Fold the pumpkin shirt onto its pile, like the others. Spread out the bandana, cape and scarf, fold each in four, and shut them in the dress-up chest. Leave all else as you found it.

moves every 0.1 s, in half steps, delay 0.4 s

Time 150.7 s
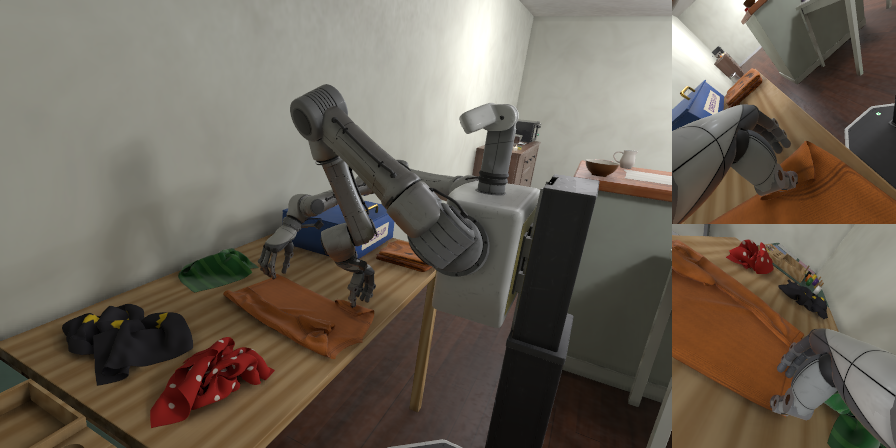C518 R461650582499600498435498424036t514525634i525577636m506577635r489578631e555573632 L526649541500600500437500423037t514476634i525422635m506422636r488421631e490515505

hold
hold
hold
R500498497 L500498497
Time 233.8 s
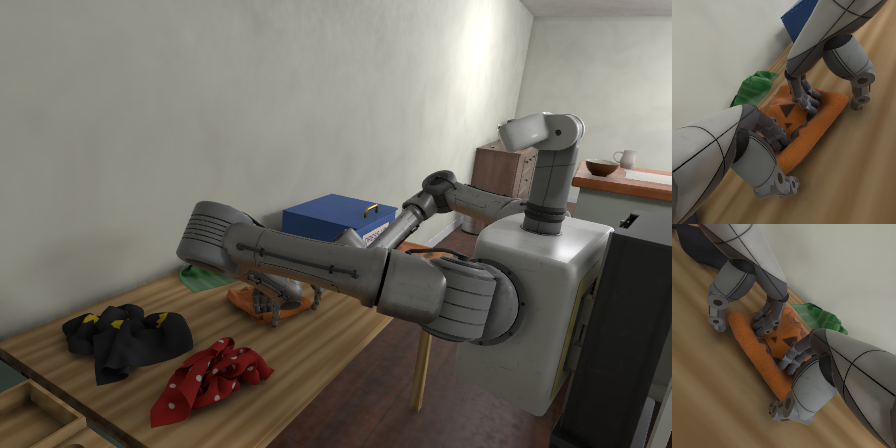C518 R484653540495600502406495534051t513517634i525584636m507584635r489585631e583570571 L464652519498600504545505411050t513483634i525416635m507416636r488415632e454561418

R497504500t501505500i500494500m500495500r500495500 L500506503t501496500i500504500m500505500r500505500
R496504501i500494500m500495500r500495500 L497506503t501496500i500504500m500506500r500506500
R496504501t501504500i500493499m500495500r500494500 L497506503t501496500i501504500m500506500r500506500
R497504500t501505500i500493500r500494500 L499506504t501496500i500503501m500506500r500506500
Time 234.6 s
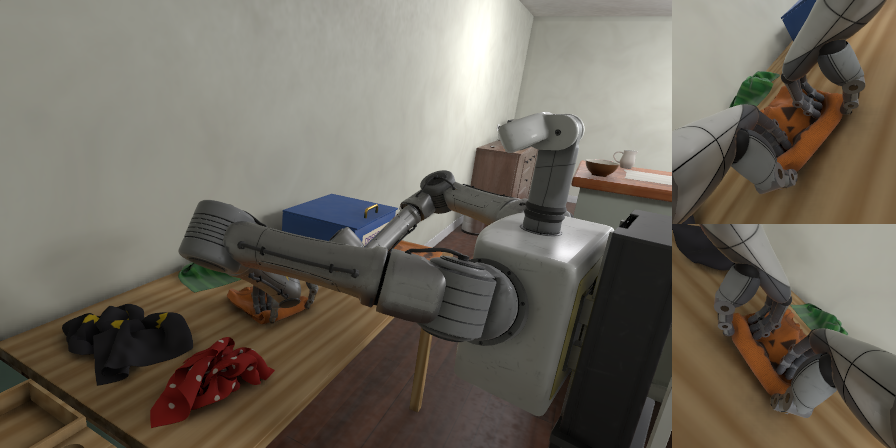C518 R482653541495600502406495534029t515527634i525572636m507573635r489572632e582570571 L463652521498600504545505411028t515472634i525426635m507429636r489429632e454561420

Rt501505500i500493499m500495500r500494500 Lt501495500i500506500m500506500r500506500
Rt501506500i499493500m500495500r500494499 Lt501495500i500506500m500506499r500506499
R503506497t501506500m500495500r500493499 Lt501494500i500506500m500507499r500506499
Rt501507499i499492499m500494499r500494499 Lt501493499i500507499m500507499r500506500
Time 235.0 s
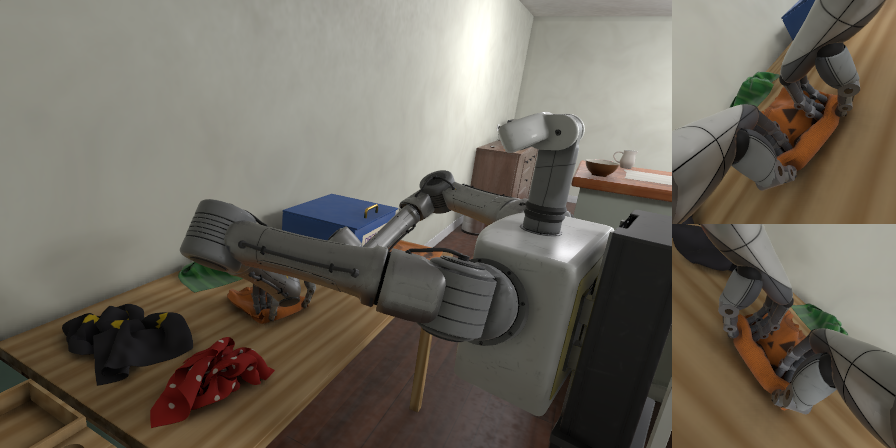C518 R481652541495600502406495534018t516533635i525565636m507568635r489565632e581570570 L463652522498600504545505411017t516467634i524432636m507436636r489436632e454561421

Rt501508500i500496499m500494500r500495500 Lt501492499i500507499m500507499r500505500
Rt501504499m500494500r500495500 Lt501491497i500505498m499504498
Rt501505499i499496499m499499500r500497500 L501506496t503474491i498514495m499508496r500503500
Rt502519494i498487496m499494497r500496499 Lt505459481i496522490m499513493
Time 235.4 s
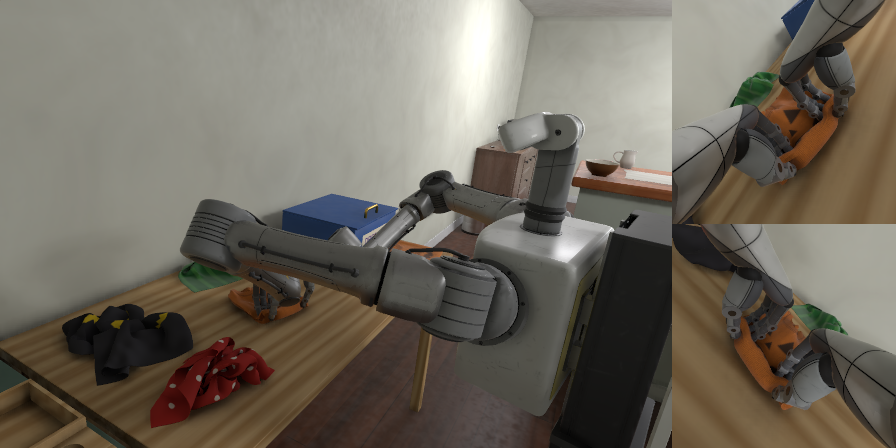C518 R481652541495600502406495534010t516536635i525561637m507563636r489558631e581570570 L463652522498600504545505411009t516465635i525437636m507441636r489443631e454561421

R504506499t504535486i496478492m499490495 L500506497t506455476i495525488m499515492
Rt507547475i493472486m499486493 Lt506456476r500502499
Rt506545475i496471486 Lt506456476
Rt506545475i498470485m500488494 Lt506456476
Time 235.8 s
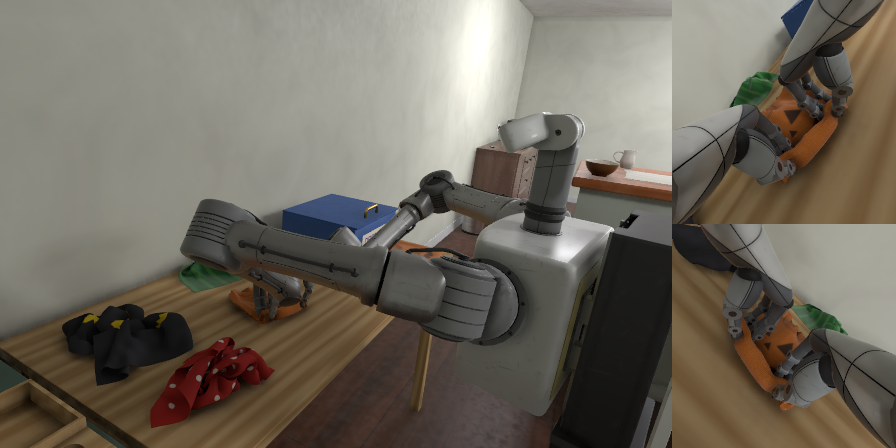C518 R481652541495600502406495534007t516537636i525559637m507561636r489554632e581570570 L463652522498600504545505411004t516462635i525441636m507442636r489447632e455561421

Rt506544475i494471486 Lt506456476i495525488m496516492
Rt506544475 Lt506456476
Rt506544475 Lt506456476
Rt506545475 Lt506455476
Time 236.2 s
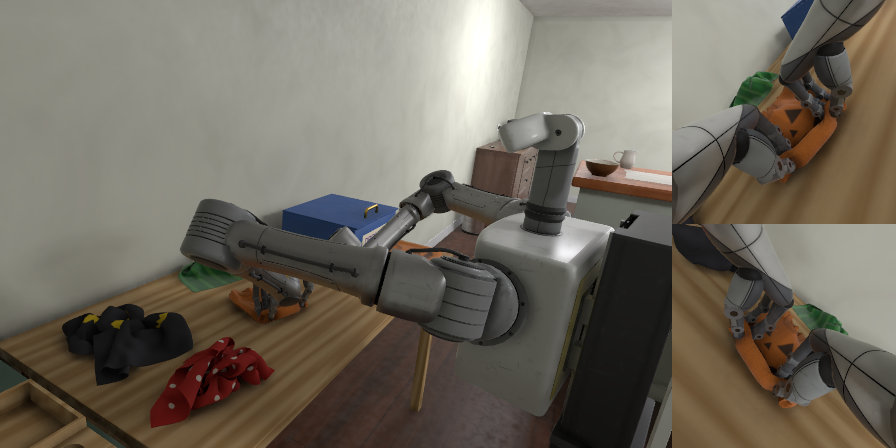C518 R481652541495600502406495534000t517541635i525558637m506558635r489553632e581570570 L463652522498600504545504411003t517460635i525441635m510442636r488447632e455561421

R503500500t506545475 L501502499t506455476
R501494501t506545475 L501496499t506455476
R501486501t506545475 L500488500t506455476m495517492
R500478500t506545475 L497478500t506455476
R500470500t506545475 L497472500t506455476
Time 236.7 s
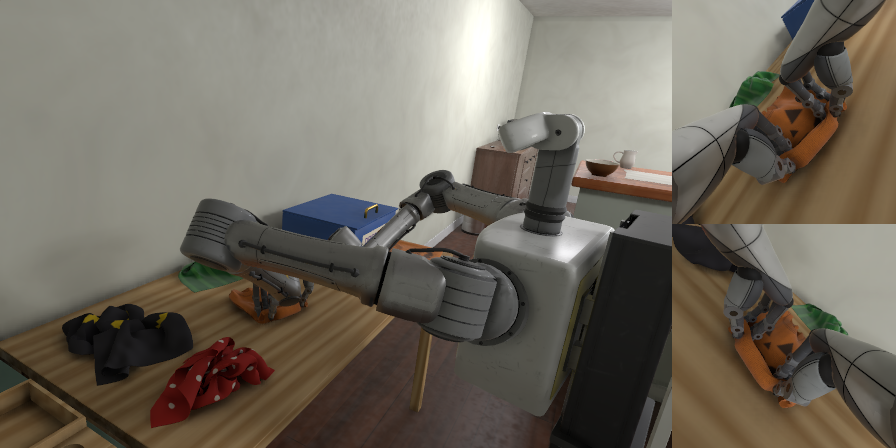C518 R481652541495600502406495534000t517541635i526556636m508558635r489553632e581569570 L463652522498600504545504411002t517461635i526442636m510442636r488447632e455561421

R501466501t506545475 L499468499t506455476
R500466503499498499500t506545475 L500466500t506455476i494524488
R500468503t506545475 L497466500t506455476m495518491
R500470503t506545475e496472496 L497468500t506455476
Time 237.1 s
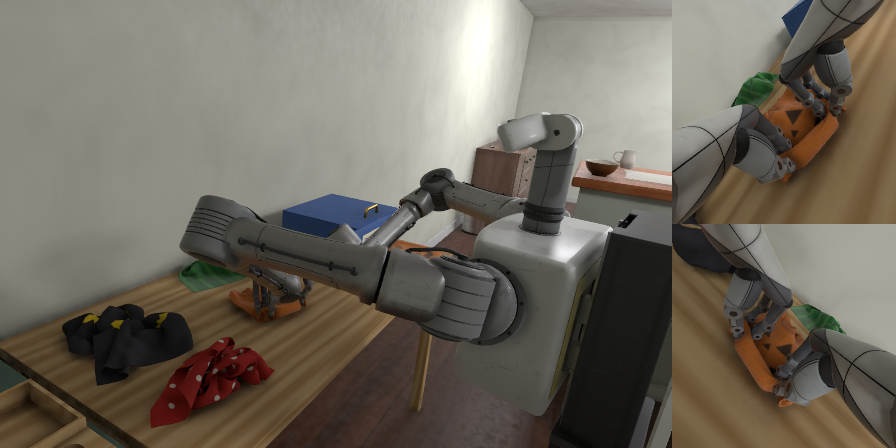C518 R481650541496600502406495534000t517541635i526556636m508558635r489552632e581567570 L462650523498600504545504411002t517460635i526443636m510442637r488447632e455559421

R500472503t506545475 L499472501t506455475i494525487
R501476501501500499500t506545475 L500478500t506455475
R500482500t506545475 L500484500t506455475
R500488500t506544475 L500488500t506455476
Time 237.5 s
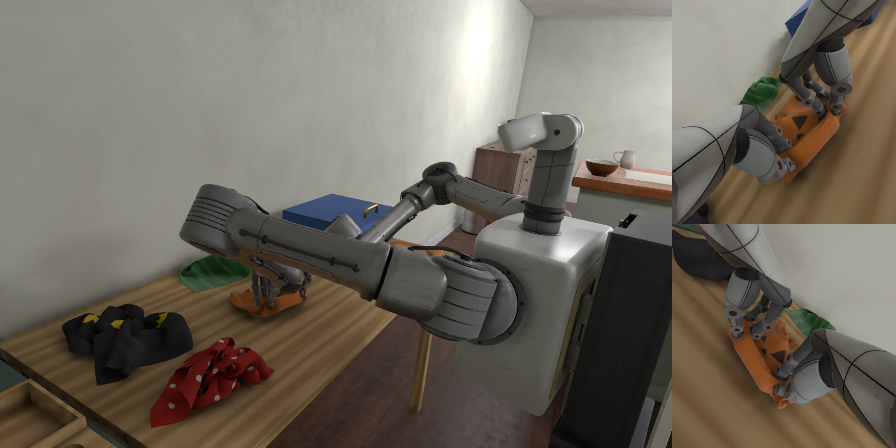C518 R481643542496600501406496533000t517541635i526556636m508558635r489552631e582562570 L462643523498600504545504411002t517460635i526442636m509441637r488447632e455554420

Rt506544475 Lt506455476e503494506
Rt506545475 Lt506455475
Rt506545475 Lt506455475
Rt506545475 Lt506455475
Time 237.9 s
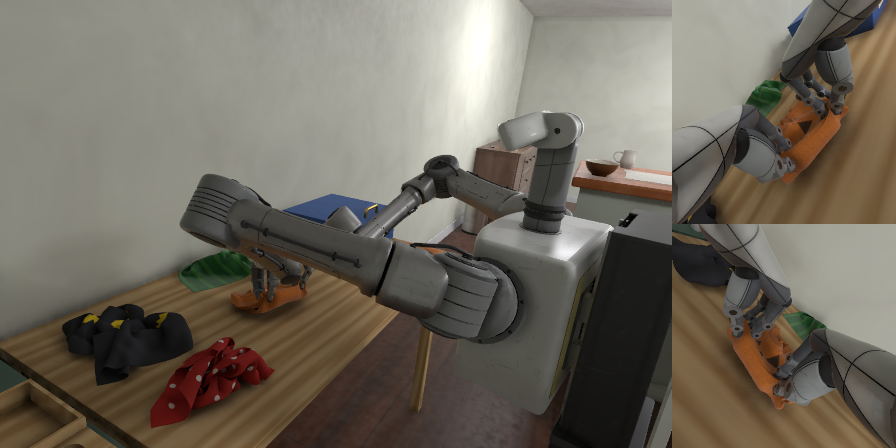C518 R480638542497600501406496533000t517541635i526556636m508558635r489552631e582558570 L461639523498600504545504411001t517460635i526442636m504442637r488448632e456550420

Rt506545475 Lt506455475
R503490500t506545475 L503488497t506455475
R503478500t506545475 L503478497t506455475
R503466500t506545475 L501466499501498501500t506455475
R503458500t506545475 L500458497t506455475
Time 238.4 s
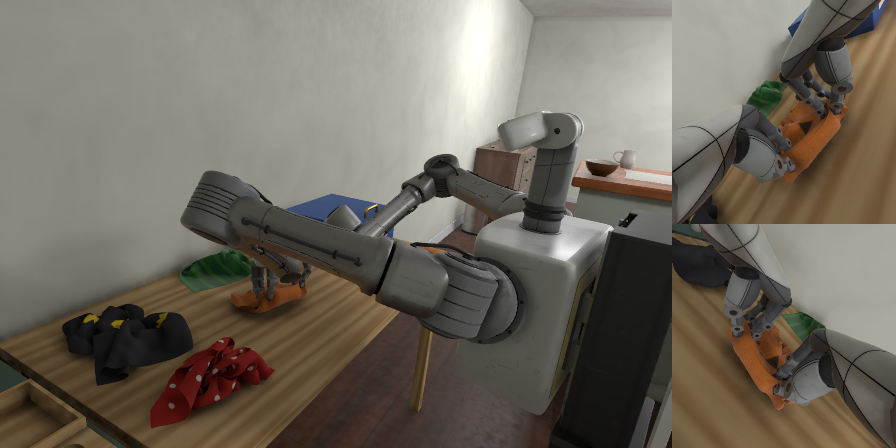C518 R480638543497600501406496533000t517541635i526556636m508558635r489552631e582557570 L461638523498600503545504411001t517460635i526442636m504442637r488448632e456549420

R503452500t506545475 L501452496t506455475e510460499
R501448499t506545475 L500446497t506455475
R504448499t506545475 L501446499t506455475
R503446500t506545475e507462493 L503448497t506455475
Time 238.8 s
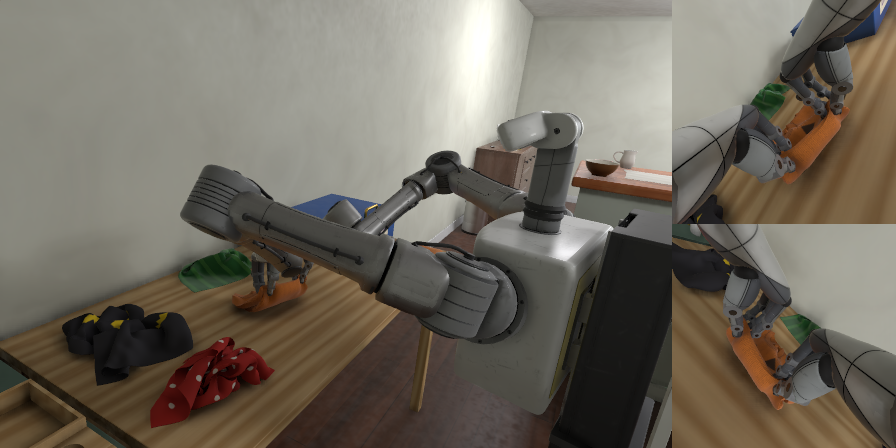C518 R480633543497600501406496533000t517542635i526556636m508558635r489552631e583555570 L461633523498600504545505411001t517460635i526442636m504442637r488448632e456547419

R503448500501500501500t506544475e506462491 L503448497t506455475
R501448499t506544475 L500446497t506455475
R503448497500498500500t506545475 L501448496t506455475
R506450497499498499500t506545475 L506450494497498500500t506455475
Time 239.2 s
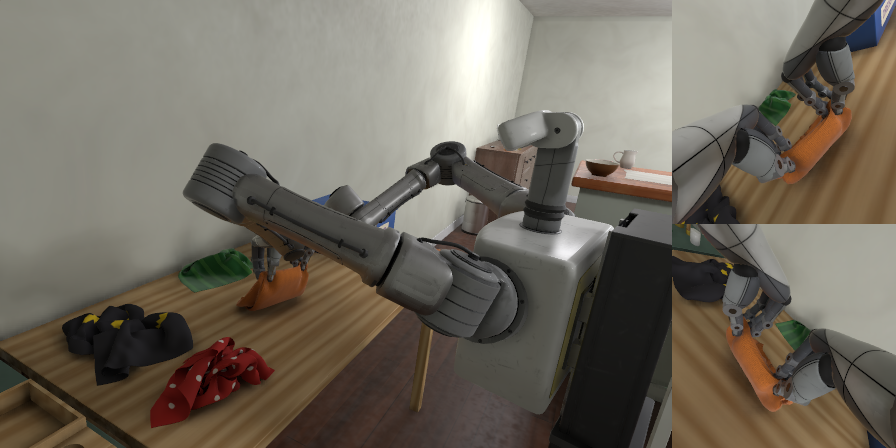C518 R481623543496600501406496533000t517542635i526556636m508558635r489552631e585548569 L461623523498600504545505411001t517460635i526442636m504442637r488448632e458538417

R511452494499498499500t506545475 L511452491t506455475
R514452491500496497500t506545475 L516450490499496499500t506455475e518460496
R517452489t506545475 L518450484499496499500t506455475
R520450486500498497500t506545475 L521452482497498500500t506455475
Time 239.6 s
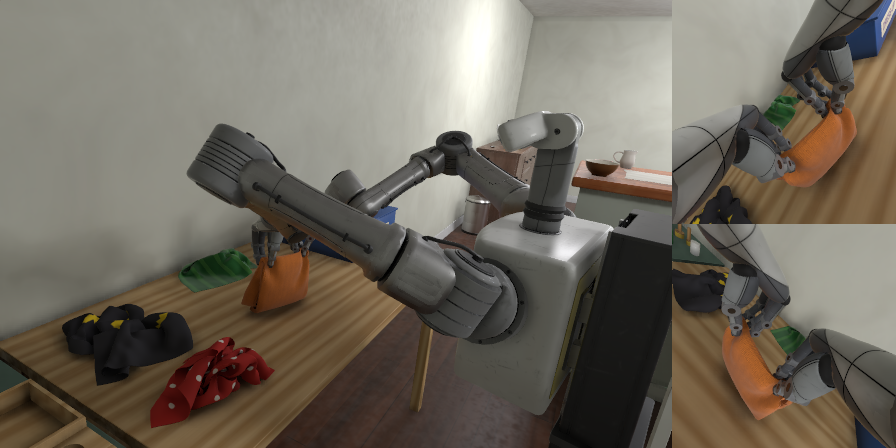C518 R480612543496600501405496532000t517542635i526556636m508558635r489552631e587540568 L461612523498600504546505411001t517460635i526442636m504442637r488448632e461530415

R523454483499498496500t506544475e514462489 L525454480496498499500t506455475
R523454483499496496500t506544475 L525454480t506455475
R524456484t506545475 L525458480497498500500t506455475
R524462484t506545475 L525464483497498500500t506455475
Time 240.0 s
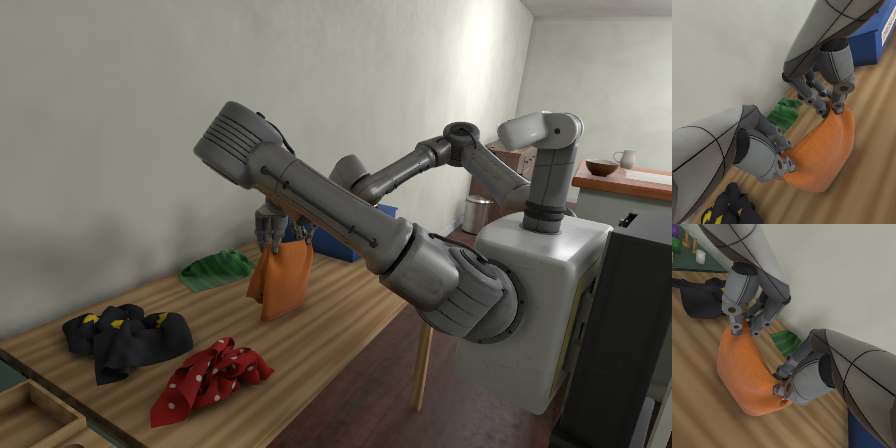C518 R483602541497600501405497531000t517542635i526556636m508558635r489552631e590533567 L465602520499600503548503412001t517460635i526442636m504442637r488448632e464522413

R518472487500498497500t506545475 L523470486497498500500t506455475
R516478490t506545475 L515476487t506455475
R508488494t506545475 L508488491499498499500t506455475
R504494496t506544475 Lt506455475
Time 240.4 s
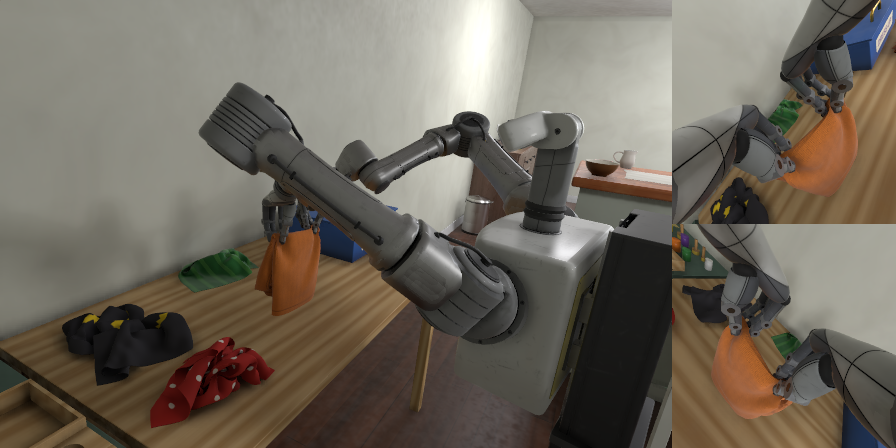C518 R488593537499600500404499529000t517542635i526556636m508558635r489552631e594526565 L470594516499600501549502413001t517460635i526442636m504442637r488448632e468515409

R501498499t506544475 Lt506455475
Rt506545475 Lt506455475
Rt506545475 Lt506455475
Rt506545475 Lt506455475
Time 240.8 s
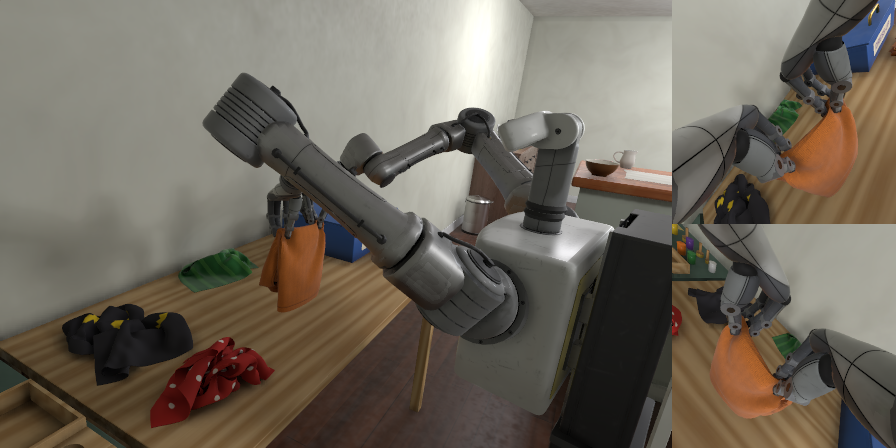C518 R490590536500600500404500528000t517542635i526556636m508558635r489552631e596523564 L472590515500600501550501414001t517460635i526442636m504442637r488448632e469512407

Rt506545475 Lt506455475
Rt506545475 Lt506455475 B500496501
Rt506545475 Lt506455475 B500490501
Rt506544475 Lt506455475 B500484502
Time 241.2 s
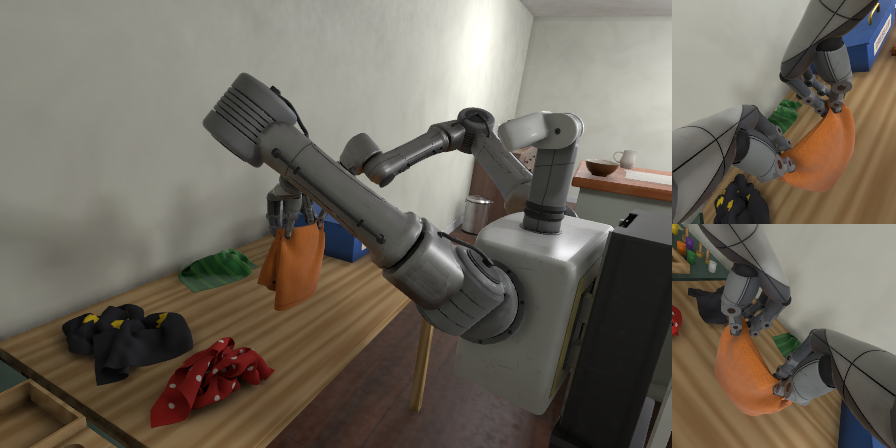C518 R490590536500600500404500528000t517542635i526556636m508558635r489552631e596523564 L472590515500600500550500414001t517460635i526442636m504442637r488448632e469512408

Rt506544475 Lt506455475 B501478503
Rt506545475 Lt506455475 B501471504
Rt506545475 L503498500t506455475 B501465505
Rt506545475 Lt506455475 B501460506
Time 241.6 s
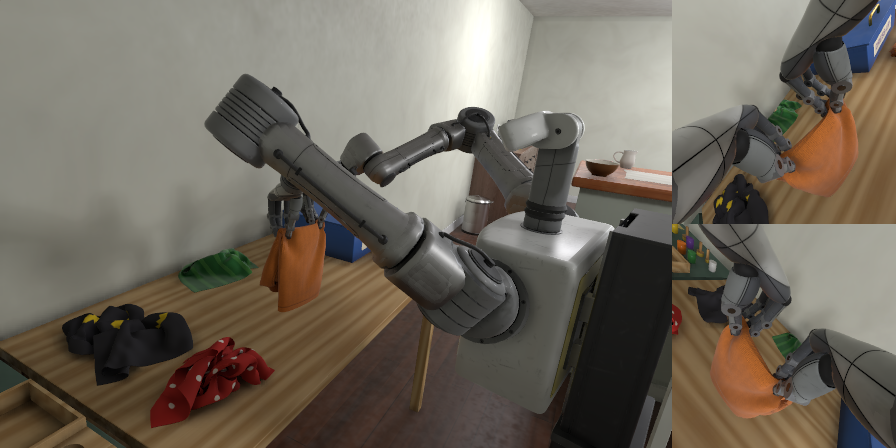C518 R491590537500600500404500528000t517542635i526556636m508558635r489552631e597523565 L473590516500600501551500414001t517460635i526442636m504442637r488448632e471512409

Rt506544475 Lt506455475 B501454507
Rt506544475 Lt506455475 B501449507
Rt506545475 Lt506455475 B502445508
Rt506545475 Lt506455475 B502441509
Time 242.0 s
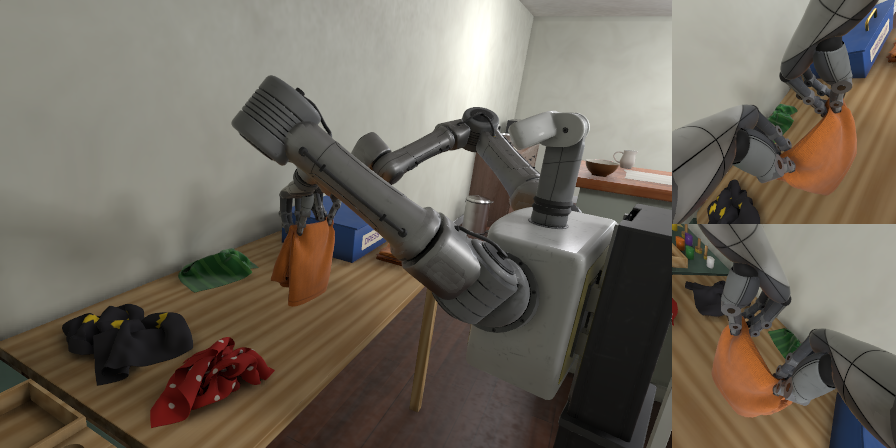C518 R498590546500600500404500527000t517542635i526556636m508558635r489552631e603523574 L480590524500600500552500414001t517460635i526442636m504442637r488448632e478512416

Rt506545475 Lt506455475 B502437509
Rt506544475 Lt506455475 B502433509
Rt506544475 Lt506456475 B502430510
Rt506545475 Lt506456475 B502428511
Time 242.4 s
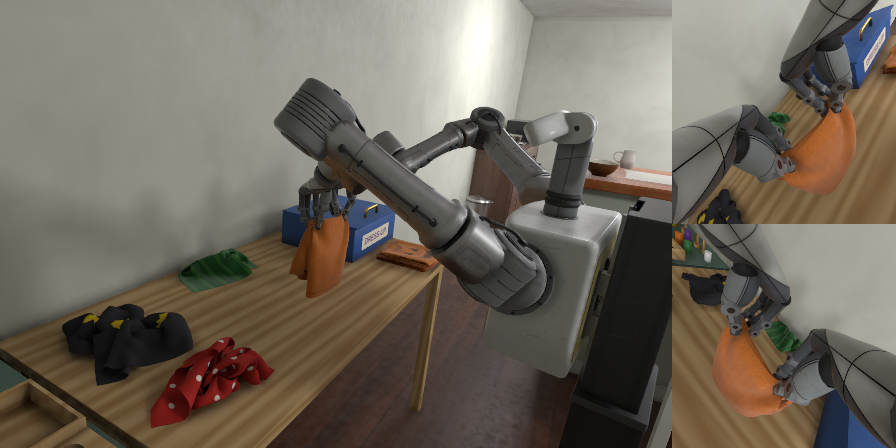C518 R509590561500600500403500525000t517542635i526556636m508558635r489552631e613523590 L492590539500600500554501416001t517460635i526442636m504442637r488448632e491512430

Rt506545475 Lt506455475 B502427510
Rt506545475 Lt506455475 B502425510
Rt506544475 Lt506456475 B502424511
Rt506544475 Lt506456475 B502424511
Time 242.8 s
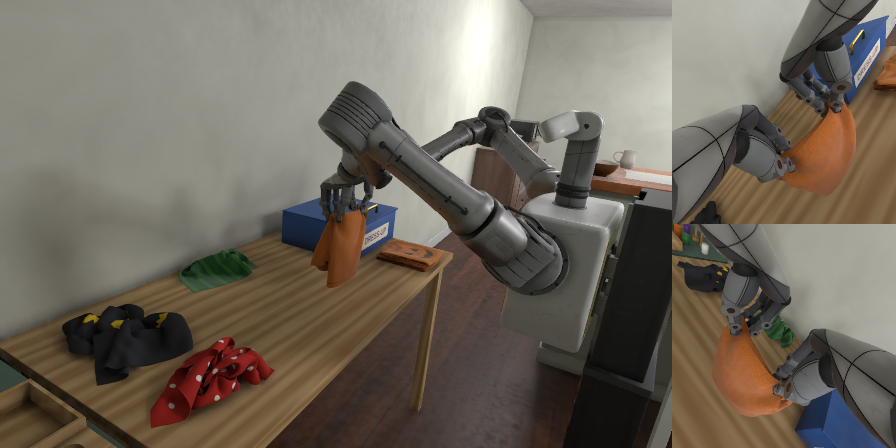C518 R523590580500600500402500522000t517542635i526556636m508558635r489552631e625523612 L507590558500600500556500417001t517460635i526442636m504442637r488448632e508512448

Rt506544475 Lt506456475 B502424511
Rt506545475 Lt506456475 B502425511
Rt506545475 Lt506456475 B502426511
Rt506544475 Lt506456475 B502428510
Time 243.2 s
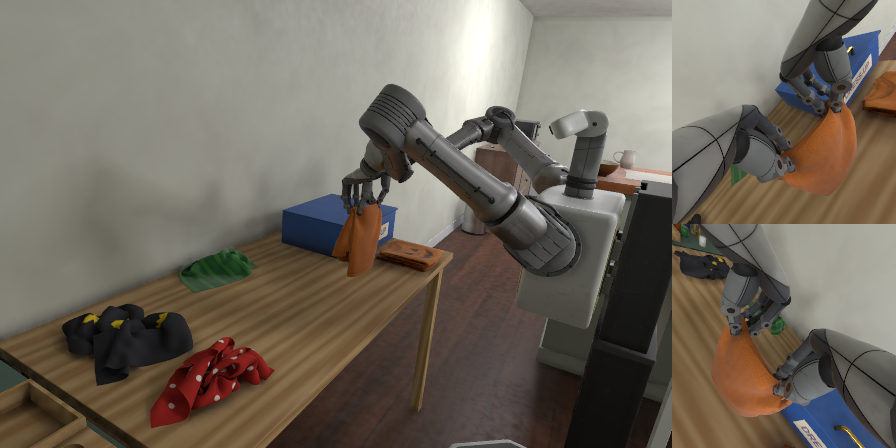C518 R538590602500600500402500519000t517542635i526556636m508558635r489552631e639523638 L522590580500600500559500419001t517460635i526442636m504442637r488448632e527512470

Rt506544475 Lt506456475 B502430510
Rt506544475 Lt506456475 B502434509
Rt506545475 Lt506456475 B502437509
Rt506545475 Lt506456475 B502441508
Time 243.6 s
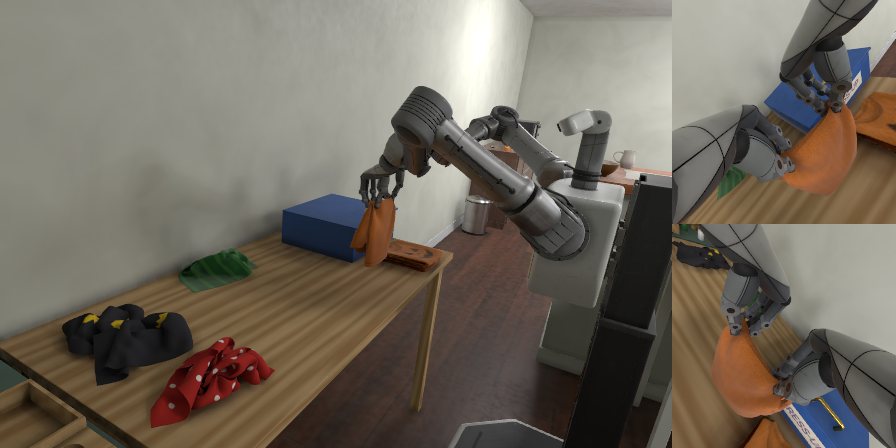C518 R552590625500600500401500516000t517542635i526556636m508558635r489552631e652523663 L537590602500600500561500421001t517460635i526442636m504442637r489448632e546512492

Rt506544475 Lt506456475 B502445508
Rt506544475 Lt506456475 B501450507
Rt506544475 Lt506456475 B501455507
Rt506544475 Lt506456475 B501461506
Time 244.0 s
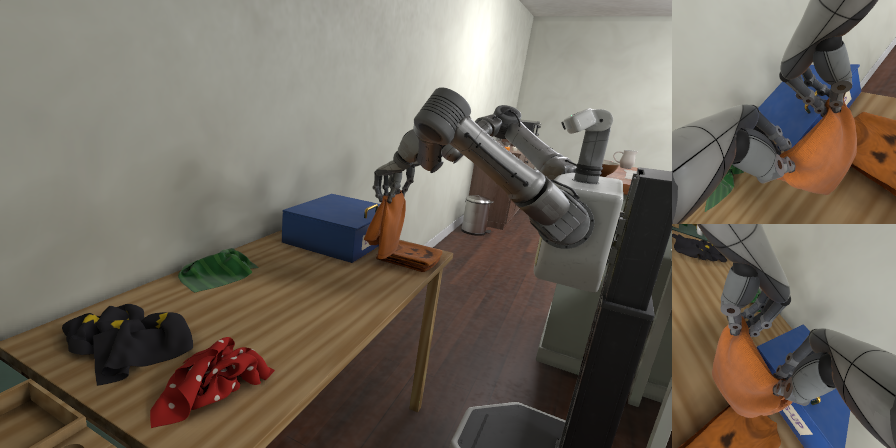C518 R564590645500600500401500513000t517542635i526556636m508558635r489552631e663523687 L549590622500600500563500422001t517460635i526442636m504442637r489448632e561512513

Rt506544475 Lt506456475 B501466505
Rt506544475 Lt506456475 B501472504
Rt506544475 Lt506456475 B500478503
Rt506544475 Lt506456475 B500484502
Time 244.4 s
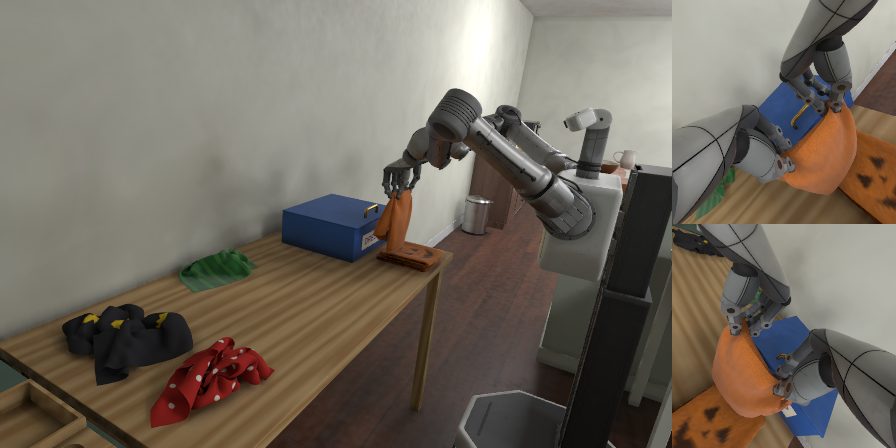C518 R572590661500600500401500511000t517542635i526556636m508558635r489552631e671523705 L558590636500600500565500424001t517460635i526442636m504442637r489448632e573512529

Rt506544475 Lt506456475 B500491501
Rt506544475 Lt506456475
Rt506544475 Lt506456475
Rt506544475 Lt506456475
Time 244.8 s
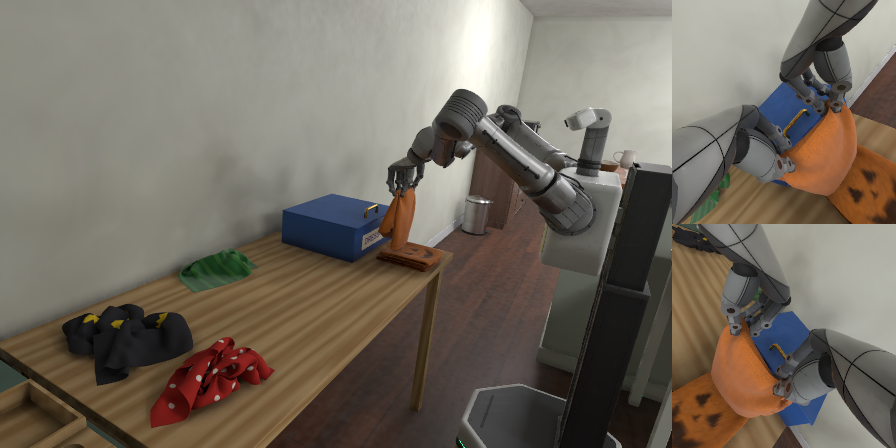C518 R576590669500600500400500510000t517542635i526556636m508558635r489552631e675523715 L563590645500600500566500424001t517460635i526442636m504442637r489448632e579512538

Rt506544475 Lt506456475
Rt506544475 Lt506456475
Rt506544475 Lt506456475
Rt506544475 Lt506456475
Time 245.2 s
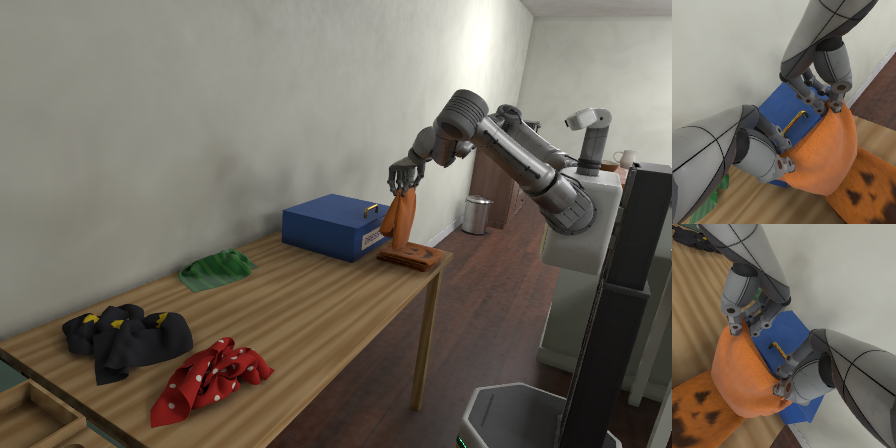C518 R577590669500600500400500510000t517542635i526556636m508558635r489552631e676523717 L563590645500600500566500425001t517460635i526442636m504442637r489448632e581512540

Rt506544475 Lt506456475
Rt506544475 Lt506456475
Rt506544475 Lt506456475
Rt506544475 Lt506456475
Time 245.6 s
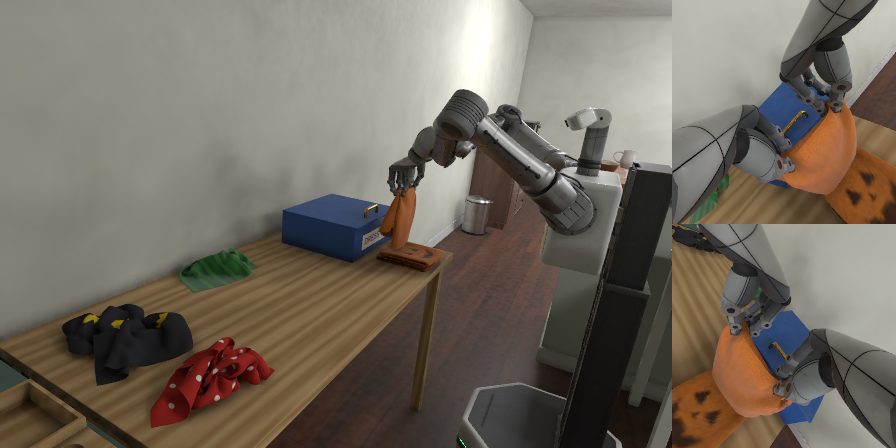C518 R577590670500600500400500510000t517542635i526556636m508558635r489552631e676523717 L564590645500600500566500425001t517460635i526442636m504442637r489448632e581512540

Rt506544475 Lt506456475
Rt506544475 Lt506456475
R500498500t506544475 L500498500t506456475
R496496501t506544475 L496496501t506456475
R492494506t506544475 L492494506t506456475
R486492509t506544475 L487492507t506456475
R483492511500498500500t506544475 L482490510t506456475
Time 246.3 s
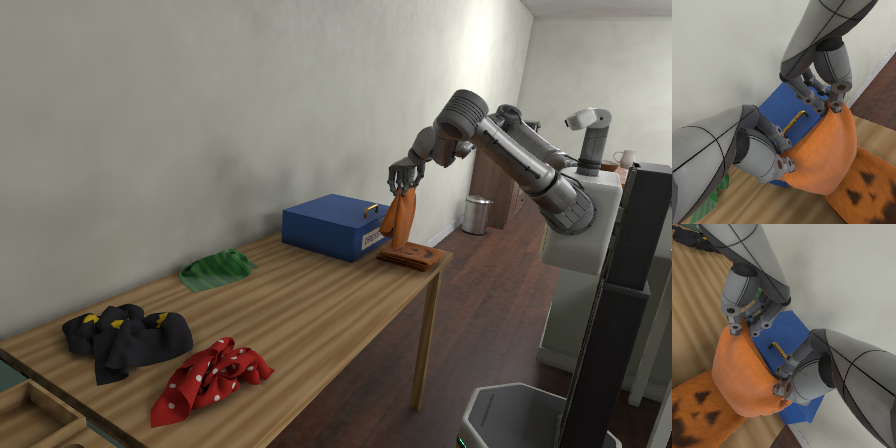C518 R577590670500600500400500510000t517542635i526556636m508558635r489552631e676523717 L563590645500600500566500425001t517460635i526442636m504442637r489448632e581512540

R479490513t506544475 L477490511t506456475
R477492514t506544475 L476492513t506456475
R475494514t506544475 L476494513t506456475
R473496516501498501500t506544475 L475496514t506456475
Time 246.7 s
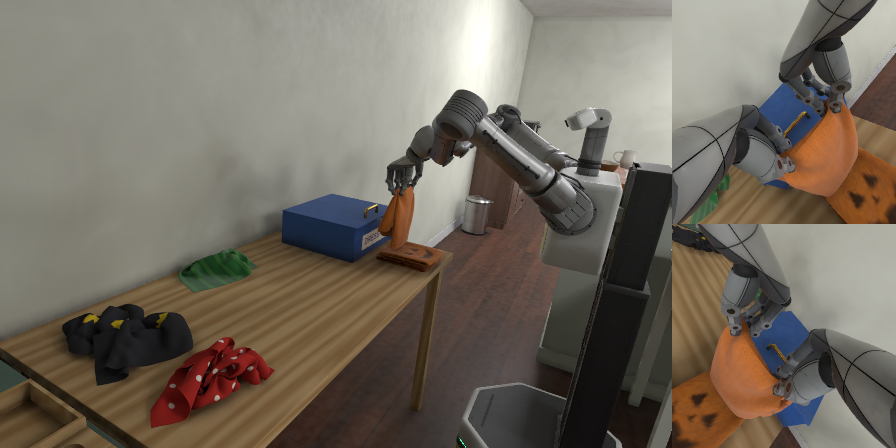C518 R575589671500600500400500510000t517542635i526556636m508558635r489552631e675523717 L561589646500600500566500425001t517460635i526442636m504442637r489448632e581512541

R472498517t506544475 L470496516500498500500t506456475
R470498519t506544475 L469498517t506456475e496508527
R470498516500500500500t506544475 L470500516t506456475e497508525
R475500514t506544475 L473500513t506456475e496510521
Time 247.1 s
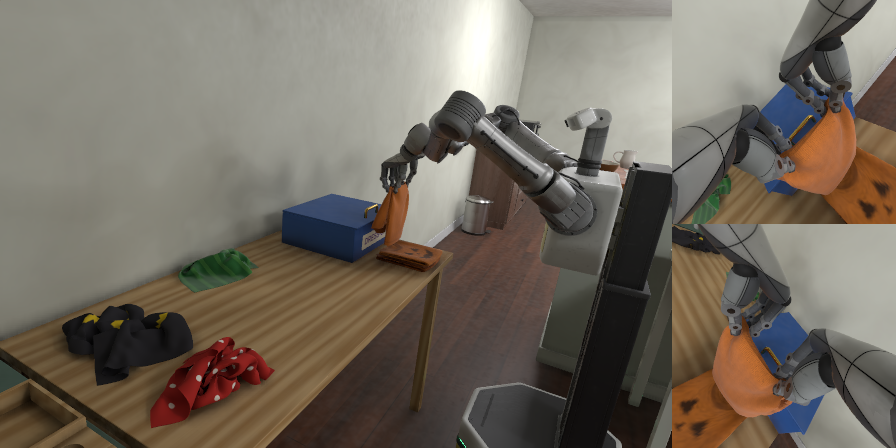C518 R569588674500600500400500509000t517542635i526556636m508558635r489552631e672524716 L556588649500600500566500425001t517460635i526442636m504442637r489448632e580513543

R483502509t506544475 L483502509t506456475
R494506503t506544475 L494506503t506456475
R506516497t506544475e494506500 L504516496t506456475
R514524494t506544475 L511524491t506456475
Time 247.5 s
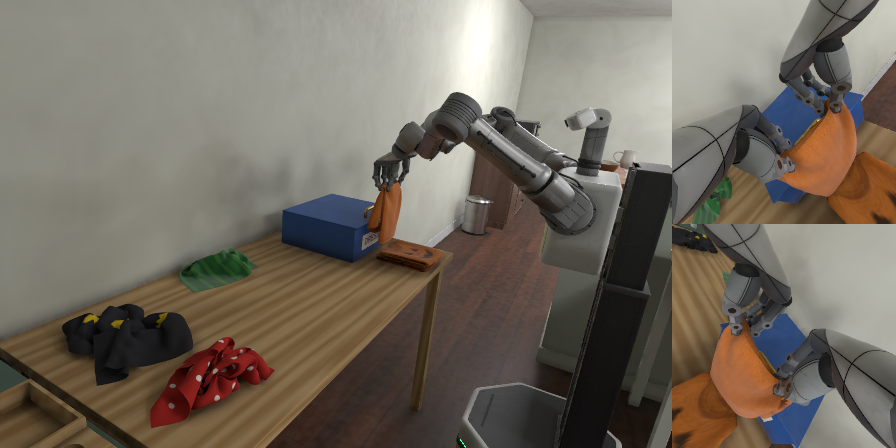C518 R563588677500600500400500508000t517542635i526556636m508558635r489552631e669526714 L549588653500600500566500425001t517460635i526442636m504442637r489448632e579514547

R518524490t506544475 L517522489t506456475
R523520489t506544475 L523518486t506456475
R527514487t506544475 L527514484t506456475
R528510486t506544475 L530512484t506456475
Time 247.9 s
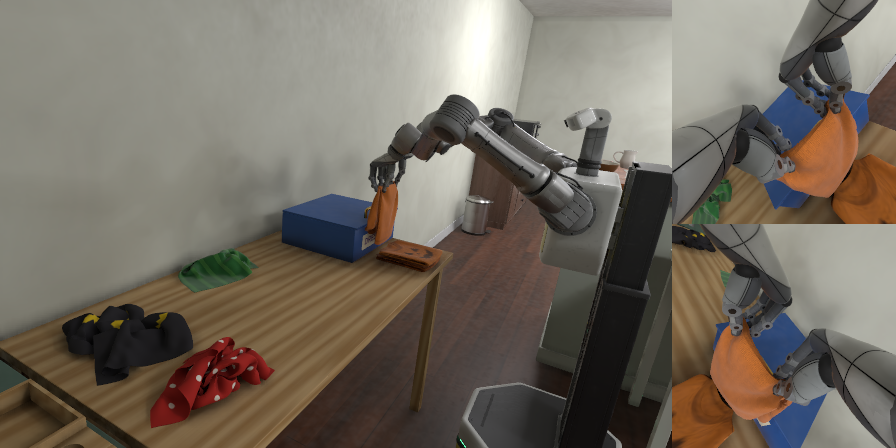C518 R560590678500600500400500508000t517542635i526556636m508558635r489552631e667527714 L547590654500600500566500425001t517460635i526442636m504442637r489448632e579516549

R530512484t506544475 L530512484t506456475
R528514486t506544475 L527514484t506456475
R525516486t506544475 L524516484t506456475e499504496
R524516487t506544475 L523518486t506456475e497504497
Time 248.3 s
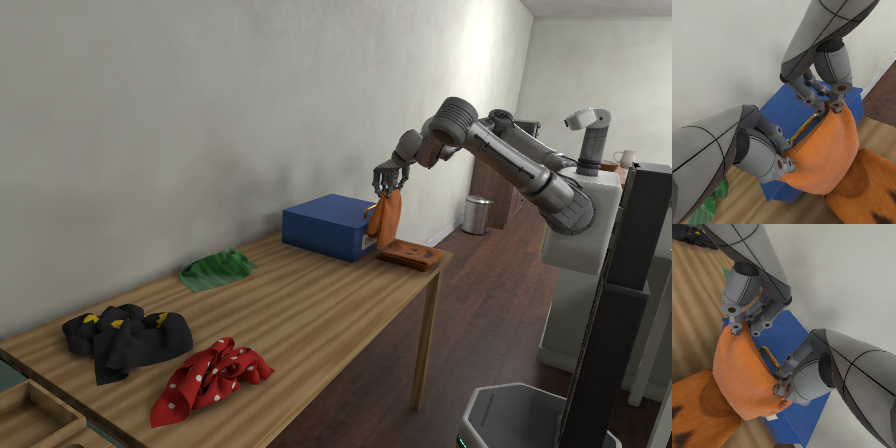C518 R564595676500600500400500508000t517542635i526556636m508558635r489552631e669528716 L551594652500600500566500425001t517460635i526442636m504442637r489448632e578517547

R524518487t506544475 L524518487t506456475e494508494
R524518487t506544475 L524518487t506456475e493510496
R524518487t506544475 L523518486t506456475e494510497
R524518487t506544475 L523518486t506456475
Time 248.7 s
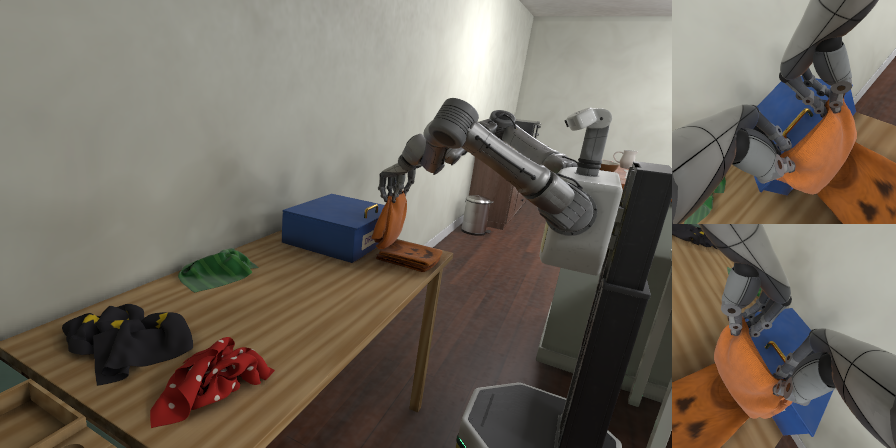C518 R570598673500600500400500508000t517542635i526556636m508558635r489552631e671529717 L557598649500600500566500425001t517460635i526442636m504442637r489448632e577518544

R524520487t506544475 L523518486t506456475
R523522489t506544475 L521520487t506456475
R523522489t506544475 L521522487t506456475
R520520489t506544475e497510503 L521522487t506456475
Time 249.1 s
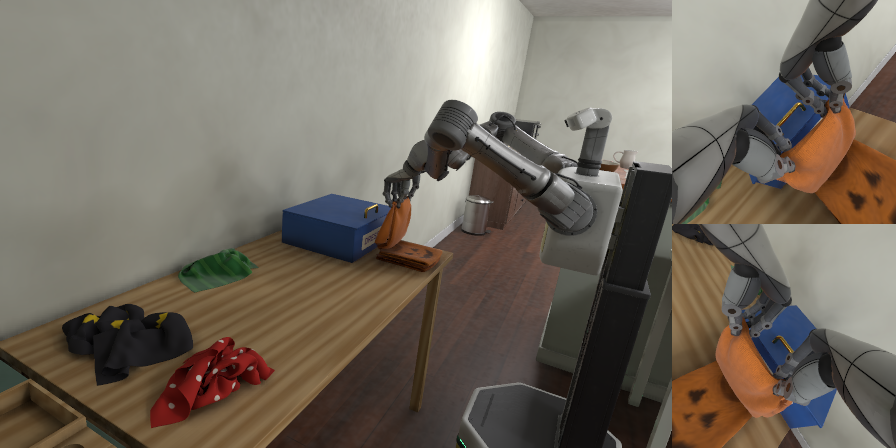C518 R574602671500600500400500508000t517542635i526556636m508558635r489552631e672531719 L561602647500600500566500425001t517460635i526442636m504442637r489448632e576519543

R518518490t506544475e499506501 L520518489t506456475
R517516491t506544475 L516516490t506456475
R516514493t506544475 L514514491t506456475
R510510496t506544475 L511510494t506456475
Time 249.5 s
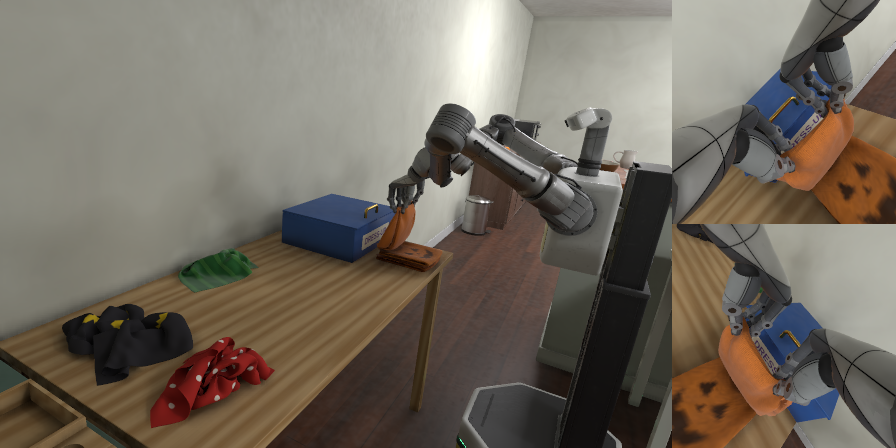C518 R579606668500600500400500508000t517542635i526556636m508558635r489552631e673533721 L565606644500600500566500425001t517460635i526442636m504442637r489448632e575522542

R506504497t506544475 L506504497t506456475
Rt506544475 Lt506456475
Rt506544475 Lt506456475
Rt506544475 Lt506456475
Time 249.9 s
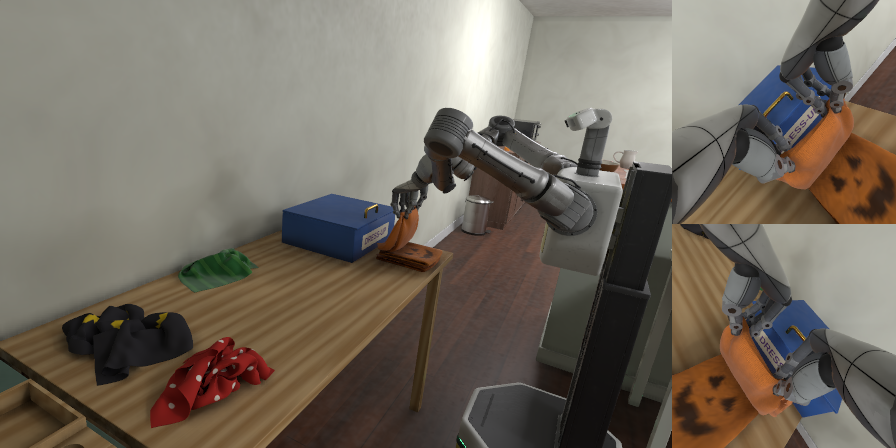C518 R582610667500600500400500508000t517542635i526556636m508558635r489552631e673535721 L569610642500600500566500425001t517460635i526442636m504442637r489448632e574524541

Rt506544475 Lt506456475
R506504497t506544475 L504502496t506456475
R510508496t506544475 L508508494t506456475
R513514493t506544475 L511514491t506456475
R516516493t506544475 L516518490t506456475
R517522491t506544475 L517522489t506456475
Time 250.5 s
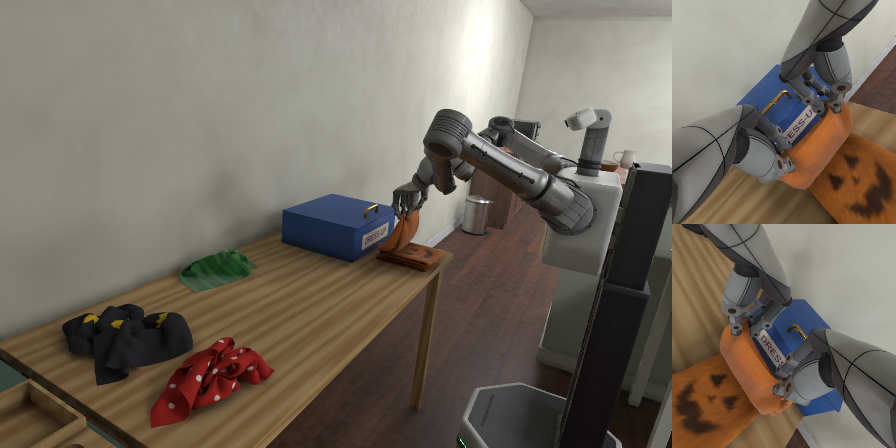C518 R582611666500600500400500508000t517542635i526556636m508558635r489552631e673535721 L569611642500600500566500425001t517460635i526442636m504442637r489448632e573525541

R518524490t506544475 L520522489t506456475
R521524490t506544475 L520524489t506456475e493514504
R521524490t506544475 L520524489t506456475
R520524489t506544475 L518524487t506456475
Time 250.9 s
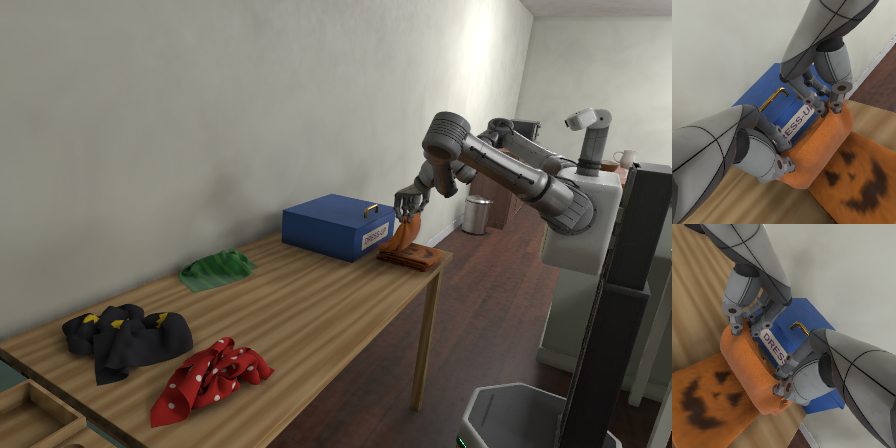C518 R585614665500600500400500508000t517542635i526556636m508558635r489552631e673537722 L571614641500600500566500425001t517460635i526442636m504442637r489448632e572527541

R518524490t506544475 L518524487t506456475
R518524490t506544475 L518526487t506456475
R520524489t506544475 L517524489500502500500t506456475
R521526490t506544475 L518524487t506456475
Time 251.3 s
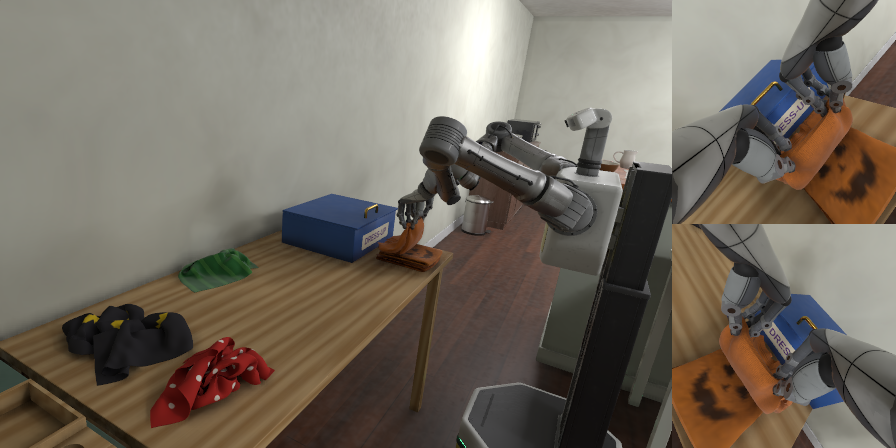C518 R588619663500600500400500508000t517542635i526556636m508558635r489552631e673541724 L575619639500600500566500425001t517460635i526442636m504442637r489448632e571530541

R520524491501498501500t506544475e497518503 L520524489501500501500t506456475
R520524489t506544475 L520526489t506456475
R520524489503500503500t506544475 L518524487501500504500t506456475
R521526490501500504500t506544475 L518524487t506456475
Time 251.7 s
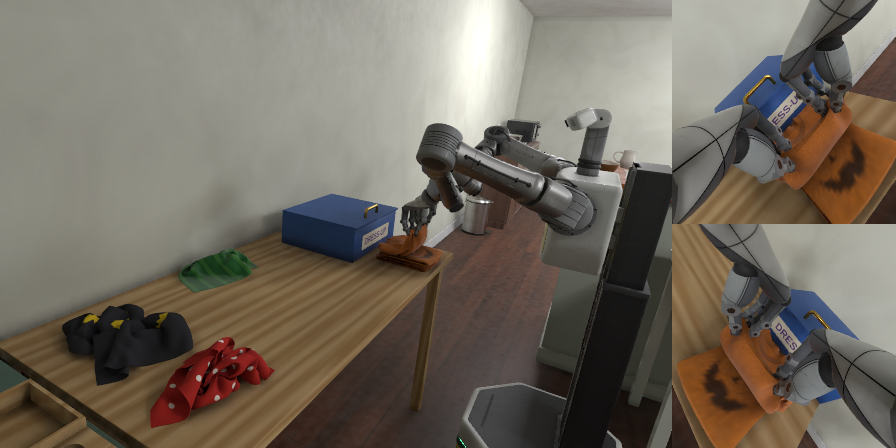C518 R592624661500600500400500508000t517542635i526556636m508558635r489551631e672546725 L578624637500600500566500425001t517460635i526442636m504442637r489448632e569534541

R521526490501500504500t506544475 L520524489503500503500t506456475e493524507
R520524491503500503500t506544475 L520526489503500503500t506456476
R518524490503500503500t506544475 L520526489501500504500t506456476
R518526490501500504500t506544475 L517526489501500504500t506456475
